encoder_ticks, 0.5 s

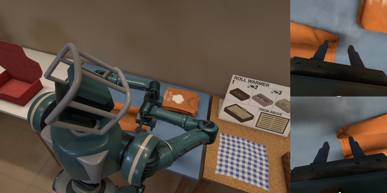R joints 80 36 -98 125 -115 82 -99, 359 -91 868, 17 3 -99, -18 98 0, 54. L joints 82 -1 -94 67 -102 82 79, 504 -66 873, 11 2 -99, 15 -99 0, 54. Torso joints 388. Base. Camera -228 -337 1808, 62 28 -73, 45 -89 4
2956,2457,929,3470,741,2975,924,54,2978,2032,976,2810,885,2979,2941,54,388,0,0,2048

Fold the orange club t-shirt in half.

2956,2458,929,3470,741,2975,924,54,2975,2023,977,2799,881,2973,2959,54,388,0,0,2048
